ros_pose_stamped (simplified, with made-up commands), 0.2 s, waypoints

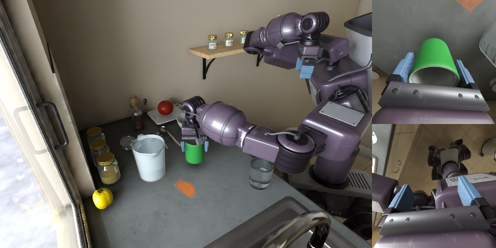R 318 140 332, 0 0 -100, 0 -100 0, 94. L 703 395 88, 0 0 -100, 98 22 0, 79. Camera 535 1087 619, 24 -82 -51, -97 -26 -4
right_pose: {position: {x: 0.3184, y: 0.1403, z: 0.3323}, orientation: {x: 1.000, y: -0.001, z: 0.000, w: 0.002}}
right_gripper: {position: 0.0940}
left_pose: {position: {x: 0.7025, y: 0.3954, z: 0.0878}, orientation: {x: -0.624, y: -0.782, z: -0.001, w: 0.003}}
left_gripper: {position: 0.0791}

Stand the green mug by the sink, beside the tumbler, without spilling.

right_pose: {position: {x: 0.3174, y: 0.1399, z: 0.3324}, orientation: {x: 1.000, y: -0.001, z: 0.000, w: 0.001}}
left_pose: {position: {x: 0.6704, y: 0.4288, z: 0.0903}, orientation: {x: -0.624, y: -0.782, z: -0.001, w: 0.003}}
left_gripper: {position: 0.0691}
